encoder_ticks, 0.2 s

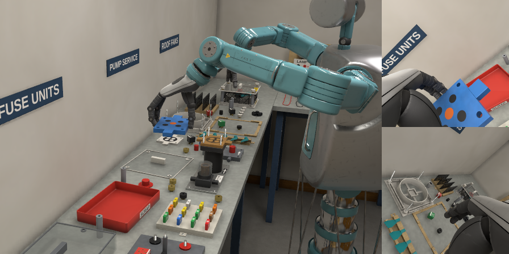R joints 118 61 -103 122 74 -115 128, 428 -361 290, 0 0 -100, 26 -97 0, 96, tips 15 -12 123, 24 105 124, 6 106 125. L joints 126 69 -107 102 82 -67 35, 535 373 332, 0 0 -100, -100 0 0, 78, tips 15 -2 124, 24 -95 126, 7 -96 125. Torso joints 322. Base. Camera 327 1481 699, 14 -94 -32, -99 -16 4
3396,2741,877,3435,2894,739,3507,96,15,-12,123,24,105,124,6,106,125,3481,2830,832,3206,2978,1285,2446,78,15,-2,124,24,-95,126,7,-96,125,322,0,0,2048

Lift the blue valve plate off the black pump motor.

3396,2742,878,3437,2894,739,3508,96,15,-12,123,24,105,124,6,106,125,3482,2830,833,3208,2978,1284,2446,64,16,-24,124,23,-85,127,6,-85,125,322,6,61,2069
